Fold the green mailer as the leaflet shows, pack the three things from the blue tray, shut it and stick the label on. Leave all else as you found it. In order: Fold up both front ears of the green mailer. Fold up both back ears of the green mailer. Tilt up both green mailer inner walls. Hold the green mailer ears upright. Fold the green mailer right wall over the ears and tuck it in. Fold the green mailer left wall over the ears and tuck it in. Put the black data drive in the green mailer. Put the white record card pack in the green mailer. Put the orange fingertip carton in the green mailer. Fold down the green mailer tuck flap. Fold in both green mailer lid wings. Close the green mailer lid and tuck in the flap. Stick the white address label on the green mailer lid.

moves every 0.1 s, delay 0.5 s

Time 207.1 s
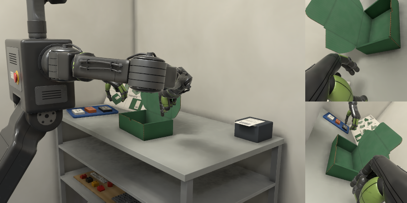C512 R512578558492596526477473593000t521544580i518547624m506543574r490541567l478539560e499526455 L454584660514597519406508532057t515489624i524417625m507417625r490460566l479461559e351536667

L482499545501482500500
L483499546501483500500
L483498547500483500500
L483499546500483500500
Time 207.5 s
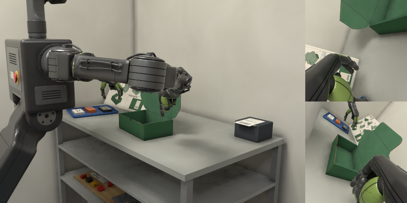C512 R512578558492596526477473593000t521544580i518547624m506543574r490541567l478539560e499526455 L446584676508596525400507505066t515494624i524412625m506412625r490460566l479461559e343532665

L484502543501484500500
L489516530501489500500
L494530516501494500500
L498524505
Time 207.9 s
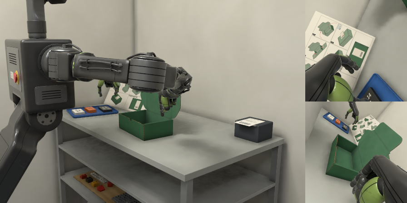C512 R512578558493596526477473593000t521544580i518547624m506543574r490541567l478539560e499526455 L438584696501596527403507479067t515494624i524412625m507412625r490460566l479461559e340531663

L499509500
hold
hold
hold
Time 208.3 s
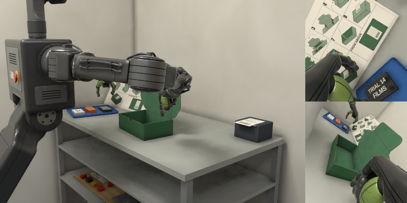C512 R512578558493596526477473593000t521544580i518547624m506543574r490541567l478539560e499526455 L433589712495596526409507460067t515494624i524412625m507412625r490460566l479461559e341532664

hold
R500499500
R500498500
hold
